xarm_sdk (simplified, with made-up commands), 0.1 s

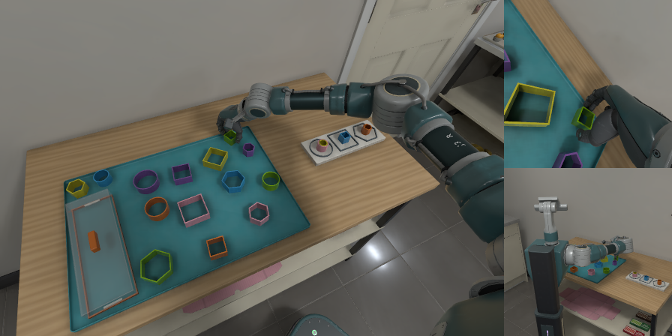R 722 -287 851, 0 0 -100, 100 -4 0, 46, tips 15 16 125, 24 77 126, 7 77 126, -10 40 66, -21 39 59. Base. Camera 289 151 1493, 36 -47 -80, -77 -64 3
arm.set_servo_cartesian([721.7, -287.2, 851.1, 179.8, 0.2, 87.5])
arm.set_gripper_position(408)
arm.move_thumb(14.8, 16.1, 124.8)
arm.move_index(24.1, 77.1, 125.7)
arm.move_middle(6.7, 77.1, 125.6)
arm.move_ring(-10.2, 40.3, 65.7)
arm.move_little(-21.4, 38.7, 59.2)
base.move(0.0, 0.0, 0.0)

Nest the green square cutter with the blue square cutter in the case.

arm.set_servo_cartesian([721.4, -287.0, 850.9, 179.8, 0.2, 87.6])
arm.set_gripper_position(384)
arm.move_thumb(14.9, 19.1, 124.8)
arm.move_index(24.1, 74.2, 125.7)
arm.move_middle(6.7, 74.2, 125.6)
arm.move_ring(-10.3, 40.6, 65.5)
arm.move_little(-21.7, 38.9, 59.3)
